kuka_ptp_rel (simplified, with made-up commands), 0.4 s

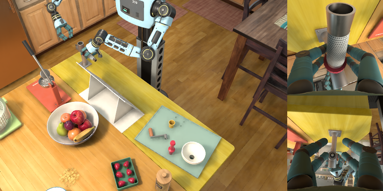R joints 42 96 -69 97 -37 61 -18, 384 -382 140, 15 69 -71, -99 13 -9, 30, tips 19 -23 131, 19 23 131, -19 23 131, -19 -23 131. L joints 41 6 -60 97 41 -76 -124, 430 -144 133, 19 -53 -83, 95 -12 29, 15, tips 19 18 128, 19 -14 128, -19 -31 131, -19 32 131. Torso joints 855. Base. Camera 1296 966 1360, -51 -37 -77, -60 80 1

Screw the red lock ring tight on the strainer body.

R: PTP_REL {A1 -0.05, A2 0.05, A3 -0.07, A4 0.08, A5 0.04, A6 -0.13, A7 -0.10}
R: GRIP(30.2)
L: PTP_REL {A1 -5.50, A2 5.10, A3 -6.60, A4 8.62, A5 -22.53, A6 10.30, A7 2.93}
L: GRIP(0.1)
L: SET_middle({middle_x 0.0, middle_y -2.1, middle_z 1.0})
L: SET_ring({ring_x 0.0, ring_y 1.9, ring_z 1.0})
